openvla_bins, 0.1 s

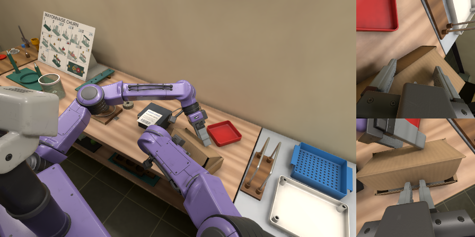R 20 128 769, 41 30 86, 67 54 -51, 18. L 104 86 844, 39 90 18, 12 14 -98, 78. Base. Camera 721, 6 -72 -69

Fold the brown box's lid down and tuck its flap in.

128 132 130 120 121 135 48 128 130 130 128 128 128 212 128 128 128
